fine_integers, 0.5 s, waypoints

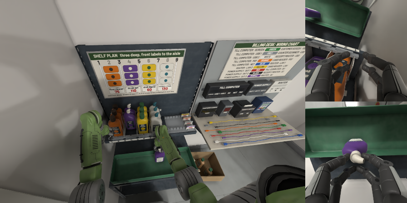R 503 -112 832, 2 0 -100, 0 100 0, 24, tips 18 -20 147, 18 19 147, -18 7 147, -18 -6 147. L 520 268 1040, 17 2 -99, -29 96 -3, 29, tips 19 23 147, 18 -23 147, -18 -23 147, -18 23 147. Base. Camera 118 -9 1687, 75 -8 -65, -11 -99 0
50286,-11159,83186,7,31248,-20,2353,1825,-2007,14668,1842,1946,14678,-1842,668,14708,-1842,-617,14713,52004,26806,103982,-4319,29376,-1,2940,1852,2264,14669,1842,-2276,14701,-1842,-2323,14673,-1842,2319,14655,0,0,0

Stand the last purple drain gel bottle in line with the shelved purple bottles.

50312,-11188,83923,-34,31238,39,607,1827,-915,14260,1842,268,14076,-1842,-1186,13843,-1842,1260,13833,51960,26725,104053,-4375,29230,20,2926,1847,2250,14622,1842,-2267,14705,-1842,-2445,14568,-1842,2313,14661,1,-19,-2
